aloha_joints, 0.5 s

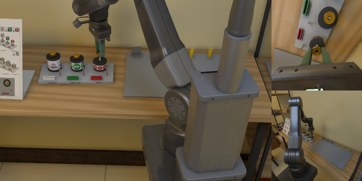R joints -32 46 78 0 57 -76, 557 240 94, 0 0 -100, 95 31 0, 29. Torso joints 442. Base. Camera -807 298 975, 77 -12 -62, -14 -99 1
[-0.567, 0.798, 1.354, 0.003, 0.987, -1.321, 0.26, 0.442, 0.000, 0.000, 0.000]

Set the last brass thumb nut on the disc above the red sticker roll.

[-0.570, 0.831, 1.362, -0.004, 0.940, -1.323, 0.00, 0.442, 0.000, 0.000, 0.000]
